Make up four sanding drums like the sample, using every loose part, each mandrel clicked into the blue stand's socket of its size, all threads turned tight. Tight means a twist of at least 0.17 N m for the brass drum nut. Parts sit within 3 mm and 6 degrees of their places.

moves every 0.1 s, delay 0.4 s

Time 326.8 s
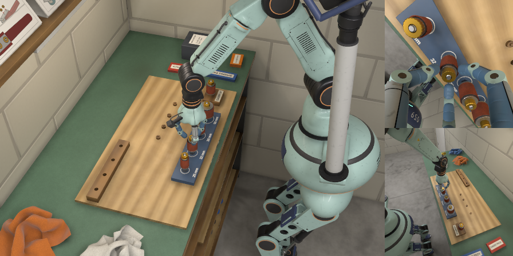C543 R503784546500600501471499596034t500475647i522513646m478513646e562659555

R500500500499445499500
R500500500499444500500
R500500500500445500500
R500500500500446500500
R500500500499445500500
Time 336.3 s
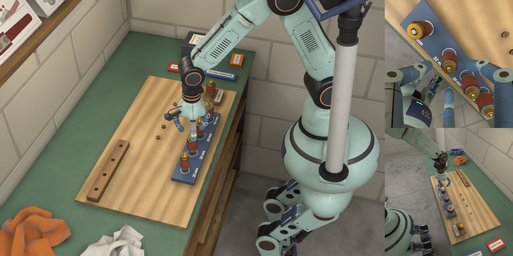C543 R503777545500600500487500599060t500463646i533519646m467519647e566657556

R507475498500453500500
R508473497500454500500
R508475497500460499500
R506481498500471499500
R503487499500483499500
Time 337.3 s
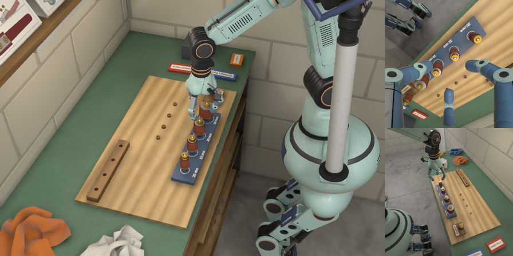C543 R510752543500600500400500500060t500462646i533519646m467519647e586649558

hold
hold
hold
hold
hold
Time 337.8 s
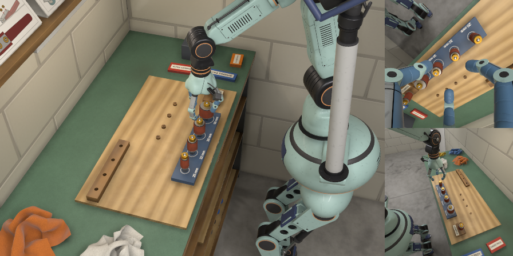C543 R510752543500600500400500499060t500462646i533519646m467519647e586649558

hold
hold
hold
hold
hold
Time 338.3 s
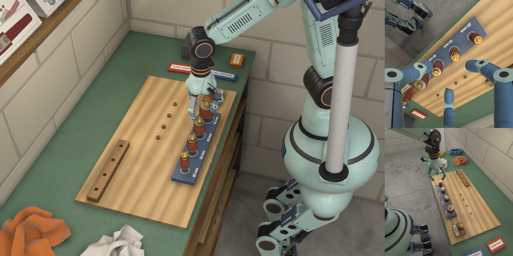C543 R510752543500600500400500499060t500462646i533519646m467519647e586649558

done
